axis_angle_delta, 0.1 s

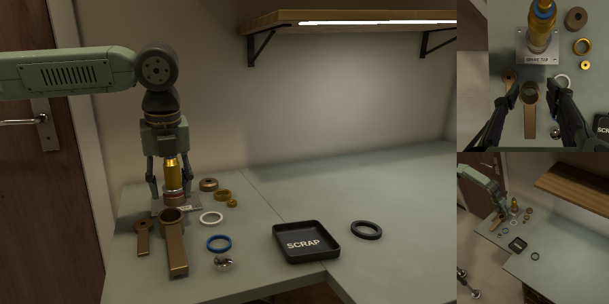R 612 -120 97, 20 5 -98, 25 -97 0, 51. Camera 86 -233 339, 95 -1 -31, -3 -100 -4

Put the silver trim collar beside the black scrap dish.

position: 6.4 0.9 -0.5; rotation: 0.24 -0.97 0.00 3.8; gripper: 6.8
